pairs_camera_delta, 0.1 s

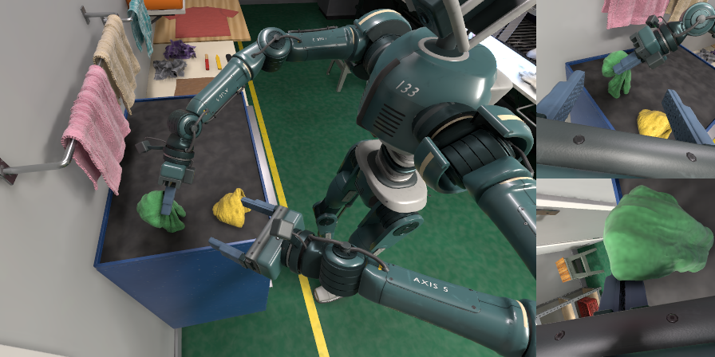R -247 74 658, -27 94 20, -17 -25 95, 3. L -65 82 502, -83 -24 49, 51 -67 54, 90. Base. Camera 1639, 4 -62 -79

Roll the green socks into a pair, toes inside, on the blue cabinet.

R: position x=-1 y=-2 z=+9 rotation rx=+1.0 ry=-0.1 rz=+0.1 grip=+1 | L: position x=+0 y=+0 z=+0 | base forward=+0 left=+0 turn_left=+0.0
